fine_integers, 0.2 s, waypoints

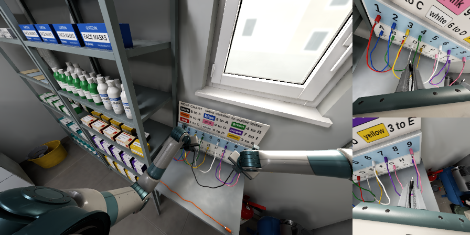R 598 -156 1020, 42 -5 -90, -50 -85 -18, 12. L 633 104 1020, 43 -25 -87, 26 -89 38, 12. Base. Camera 138 32 1672, 73 29 -62, 37 -93 0
59828,-15617,101996,-28788,8392,-6649,1247,63346,10449,102007,27094,4842,5644,1249,0,0,0

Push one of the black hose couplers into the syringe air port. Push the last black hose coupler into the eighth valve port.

65887,-15123,102988,-30223,4533,-6727,47,68762,5195,102772,26957,1493,5591,20,-10,-2,-1
